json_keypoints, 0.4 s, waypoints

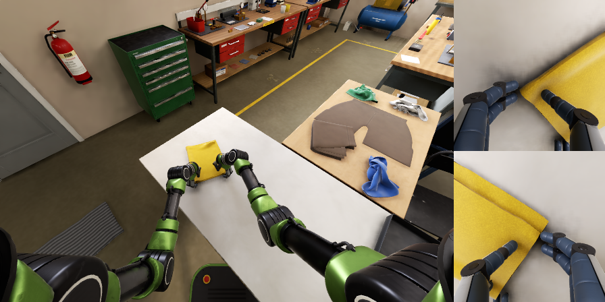R 637 30 23, 6 10 -99, -55 -82 -12, 36, tips 0 -27 145, 12 26 147, -12 26 147. L 584 173 23, 11 -5 -99, 93 -35 12, 36, tips 0 27 145, 12 -26 146, -12 -26 147. Base. Head 0 52. Camera 110 1 889, 62 0 -79, 0 -100 0
{"right": {"points": [629.5, 17.3, 141.7, 652.3, 52.8, 25.9, 621.1, 6.5, 19.2], "thumb": [0.0, -27.4, 145.3], "index": [11.5, 26.0, 146.7], "middle": [-11.5, 26.0, 146.6]}, "left": {"points": [571.0, 178.6, 141.8, 610.4, 163.5, 26.0, 558.4, 182.8, 19.3], "thumb": [0.0, 27.2, 145.0], "index": [11.5, -25.7, 146.4], "middle": [-11.5, -26.0, 146.7]}, "base": [0.0, 0.0, 0.000], "head": [0.001, 0.902]}

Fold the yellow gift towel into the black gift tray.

{"right": {"points": [630.5, 18.0, 133.7, 653.1, 53.8, 17.9, 621.9, 6.9, 11.2], "thumb": [0.0, -28.2, 146.0], "index": [11.5, 26.2, 146.7], "middle": [-11.5, 25.8, 146.6]}, "left": {"points": [571.8, 178.6, 134.3, 611.5, 163.5, 18.5, 558.9, 183.0, 11.7], "thumb": [0.0, 27.5, 145.1], "index": [11.5, -26.7, 146.7], "middle": [-11.5, -26.6, 146.7]}, "base": [0.1, 0.1, 0.000], "head": [0.000, 0.903]}
